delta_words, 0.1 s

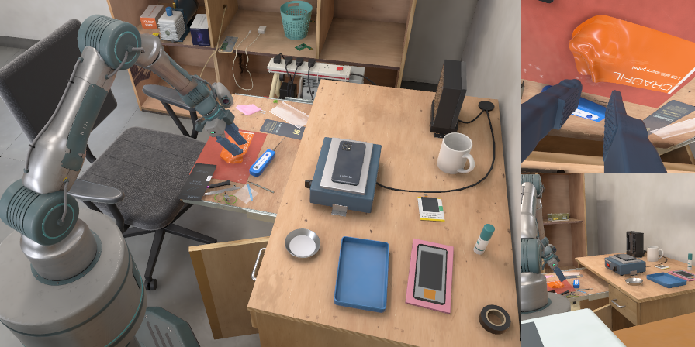R -125 1059 1159, 48 87 2, 21 -13 97, 32. Camera 1115, -4 72 69, 100 6 0

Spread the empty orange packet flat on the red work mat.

R right 1 down 1 away 1 tipaway 0 open 3
